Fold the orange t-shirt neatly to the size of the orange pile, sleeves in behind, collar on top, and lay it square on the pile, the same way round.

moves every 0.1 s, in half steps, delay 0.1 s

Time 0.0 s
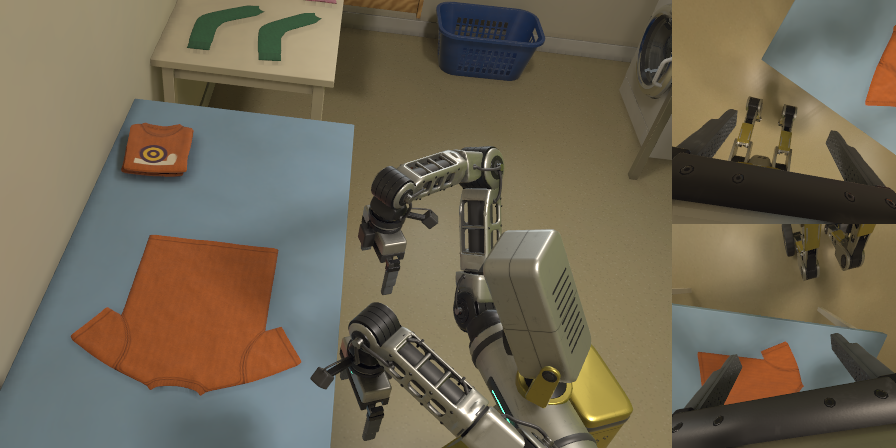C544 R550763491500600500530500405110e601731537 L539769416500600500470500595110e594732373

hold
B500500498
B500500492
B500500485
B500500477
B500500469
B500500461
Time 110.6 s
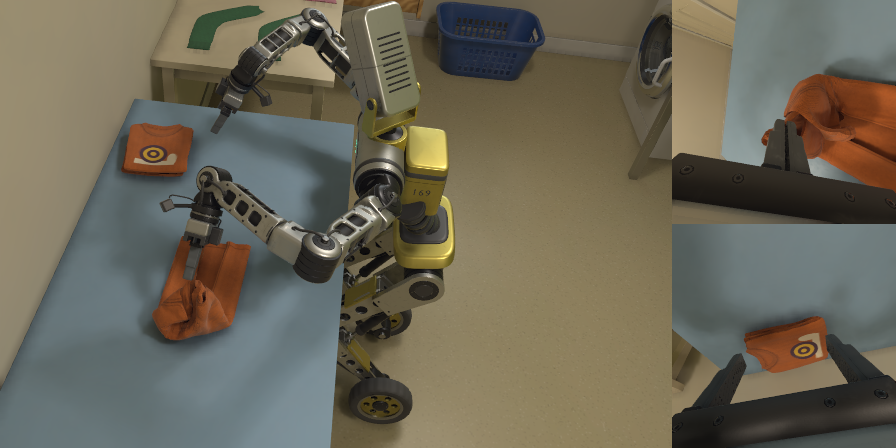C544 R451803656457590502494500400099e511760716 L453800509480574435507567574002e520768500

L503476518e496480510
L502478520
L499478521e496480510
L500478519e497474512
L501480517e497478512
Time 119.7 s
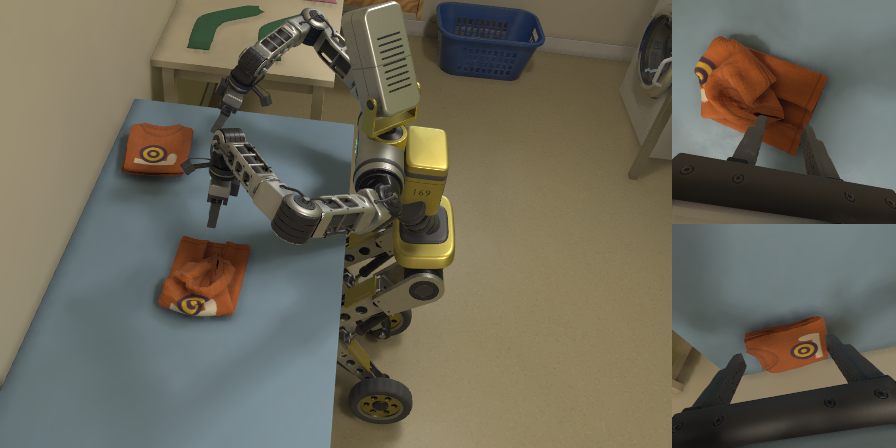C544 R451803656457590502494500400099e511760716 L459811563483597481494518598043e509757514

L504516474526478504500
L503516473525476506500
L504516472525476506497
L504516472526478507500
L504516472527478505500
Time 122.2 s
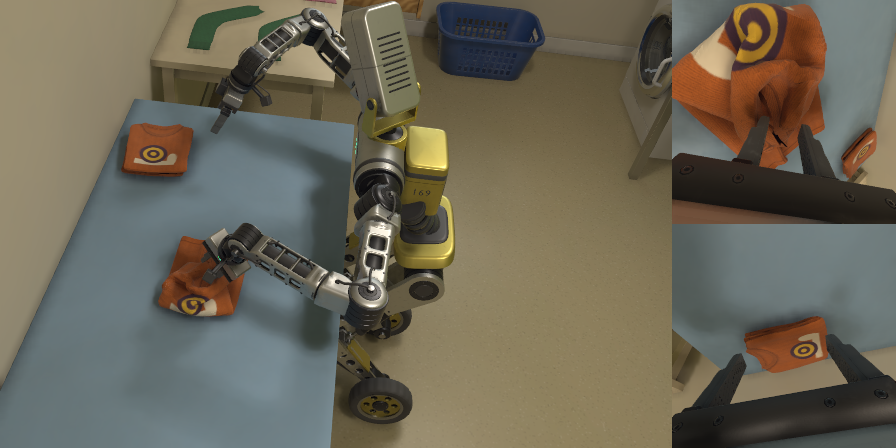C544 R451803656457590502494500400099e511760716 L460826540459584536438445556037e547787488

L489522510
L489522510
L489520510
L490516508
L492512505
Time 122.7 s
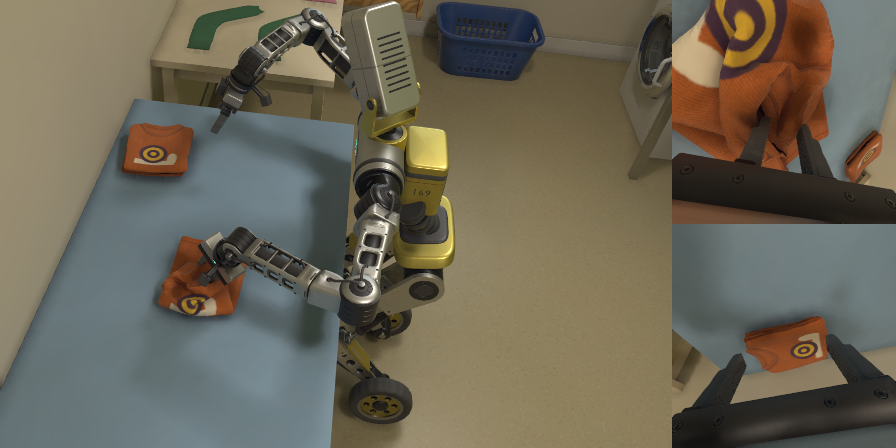C544 R451803656457590502494500400099e511760716 L457832543460584537438445557034e543786489

L496508502
hold
hold
L500498500500500500490
L500498500500500500490
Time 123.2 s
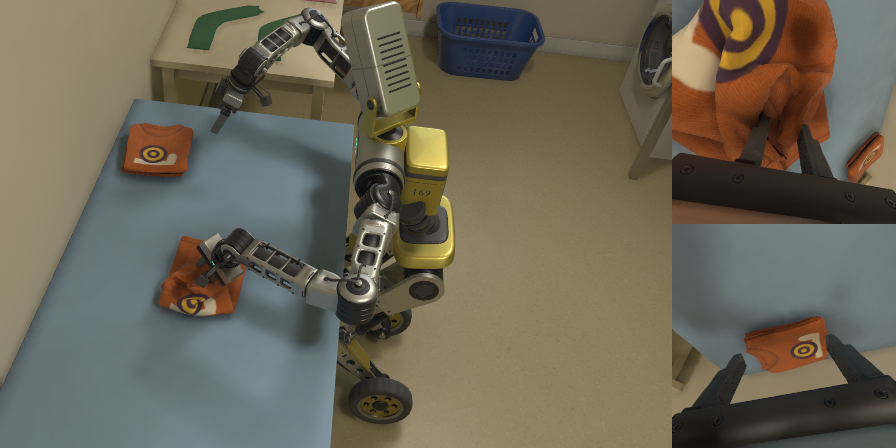C544 R451803656457590502494500400099e511760716 L456833543460584537438445557034e542786489

L500500500
hold
L500500500500500500493
L500500500
hold
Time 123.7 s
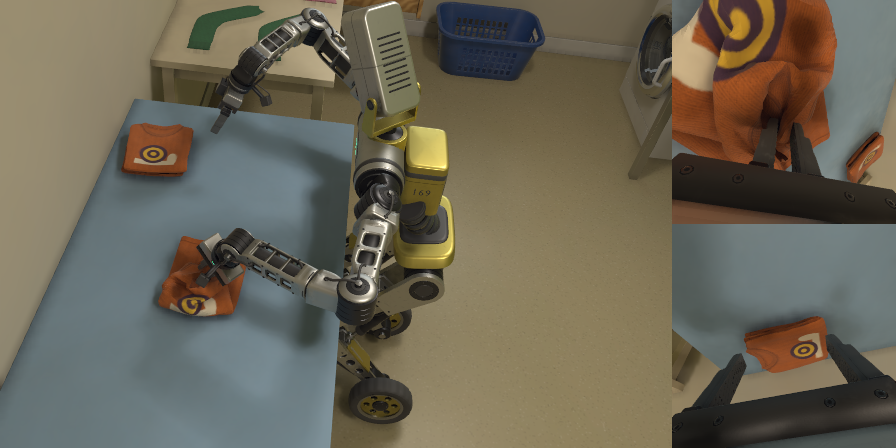C544 R451803656457590502494500400099e511760716 L456833543460584537438445557017e542786489

hold
L500500500500500500492
hold
L500500500500500500495
hold
hold
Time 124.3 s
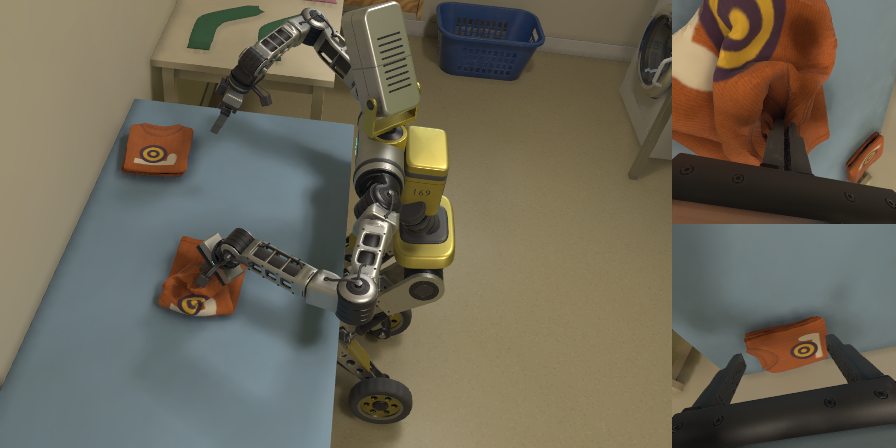C544 R451803656457590502494500400099e511760716 L456833543460584537438445557004e542786489

hold
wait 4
L494490506497496493500
L489480510493492489500
L487476513489490488500e458468514
L487476513490488489500
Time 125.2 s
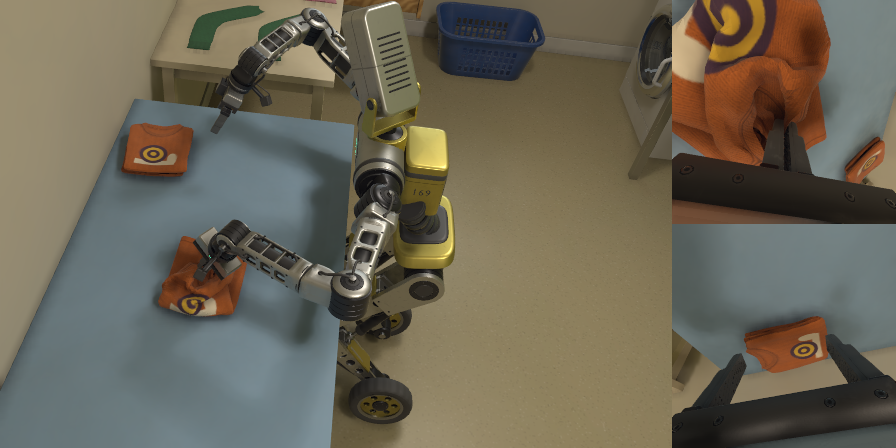C544 R451803656457590502494500400099e511760716 L455830545463587532433451556004e539784490

L488476511491488487500
L490478512491490487500
L487478513490490489500
L487478513491490487500
L485484516491486485500
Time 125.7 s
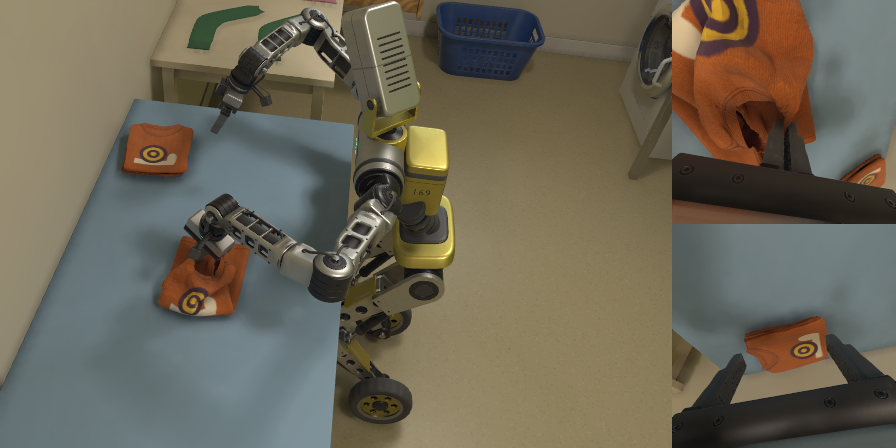C544 R451803656457590503494500400099e511760716 L452824548470593521423464553004e528775494

L483490520490484482500
L480494520490484482500
L480496520490484482500
L480496520490482482500
L480496520491482480500e451472552
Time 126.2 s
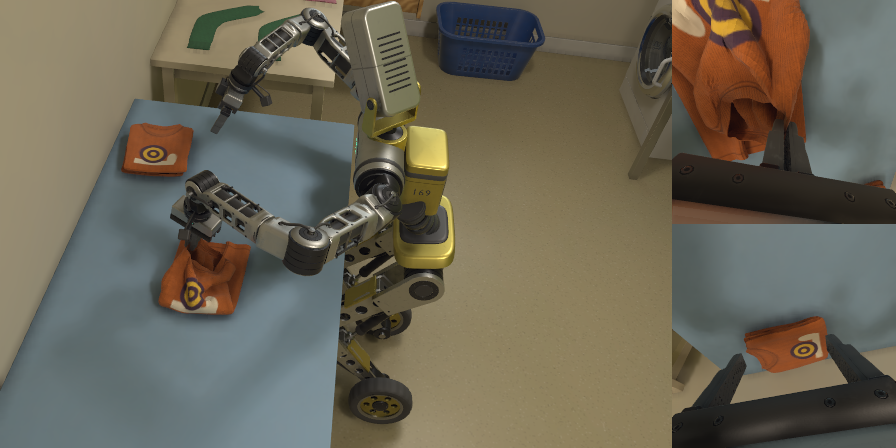C544 R451803656457590503494500400099e511760716 L447822553484598509411482543004e515767504

L480494520493482481500
L480494520492484483500
L483502520492486483500
L484510518495486482500
L485514516496488481500
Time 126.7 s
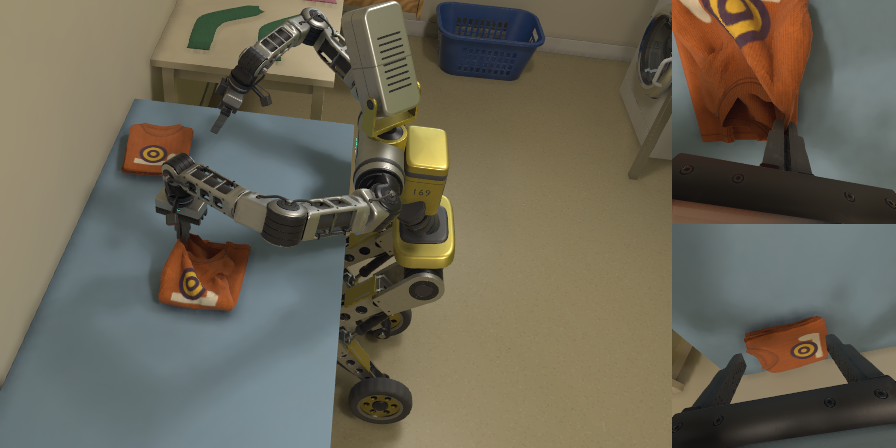C544 R451803656457590503494500400099e511760716 L442821559501600500404501529004e502763518

L486516515496488481500
L486514515496488481500
L484514514496488481500
L485514516495488482500
L488514516496488483500
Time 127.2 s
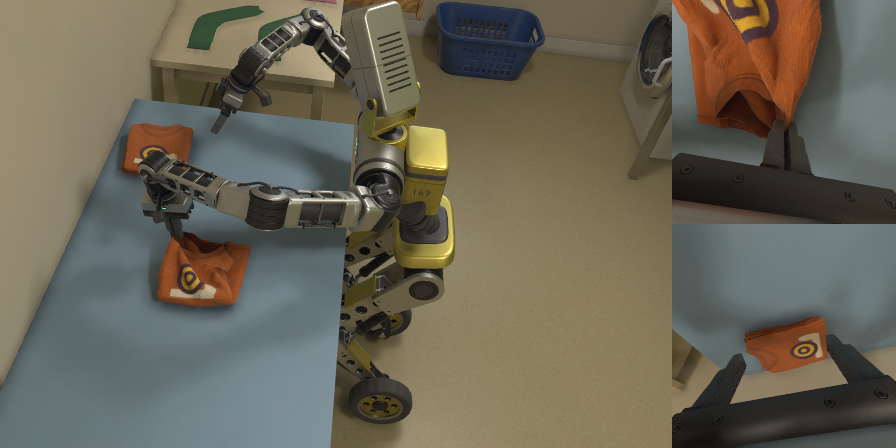C544 R451803656457590503494500400099e511760716 L437825563520598497404520518004e492766532

L492508509497492489500
hold
hold
hold
hold
hold
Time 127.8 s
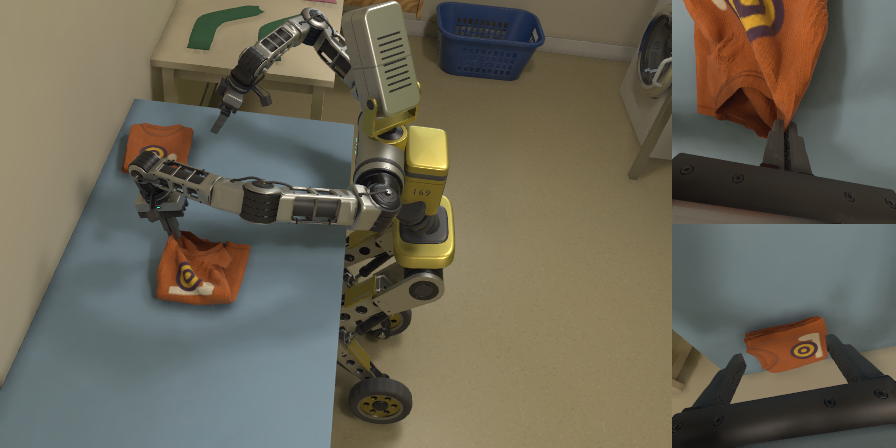C544 R451803656457590502494500400099e511760716 L436827565526596497404526513004e489769540

hold
R506502490498504496497
R511504479493508493500
R515506469491512492500
R516508467489514491496
R519508462489516488500
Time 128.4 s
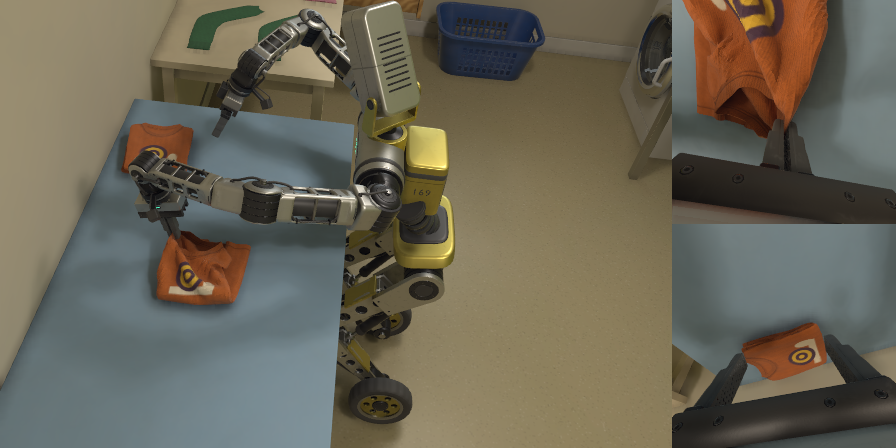C544 R454804651462593500487495401092e510759714 L436827565526596497404526513004e489769539

R518508460487518487497
R520510453487520487500
R521510452484520488496
R522510450482520487500
R523510448484522485497
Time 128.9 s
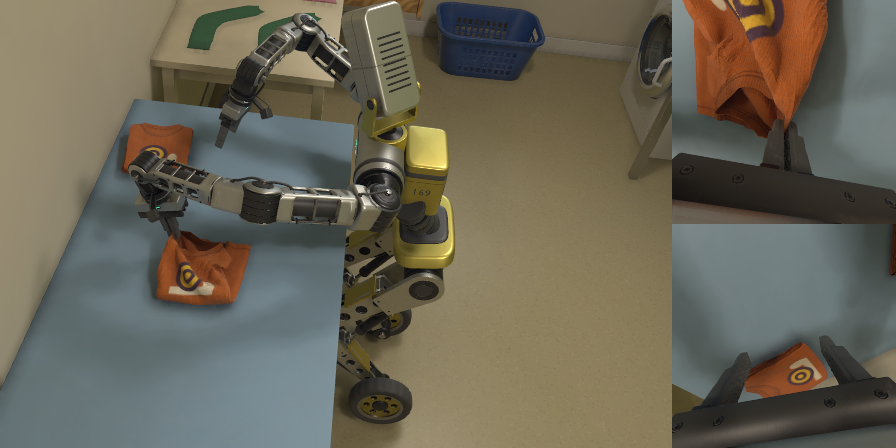C544 R459806639473596494469485406085e505760708 L436827564526596497404526513004e489769539

R524512444482524484500
R523512441482524484496e487502473
R522512443482526484500e487502473
R521512440480526483496e485508474
R521514440478526482500
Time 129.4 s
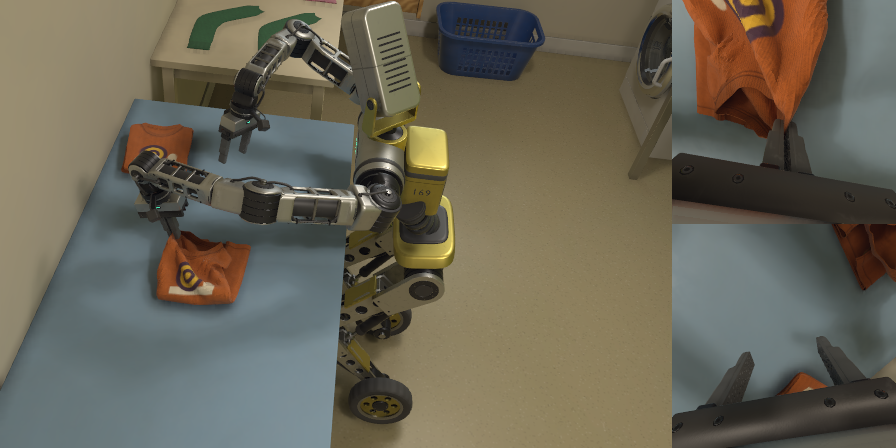C544 R465809623485597483445477420074e501761700 L436827565526596497404526513004e489769539

R521516440480526483495
R520514439480526483500
R518514438478526482496
R517514440478528482500
R517514440480528483496
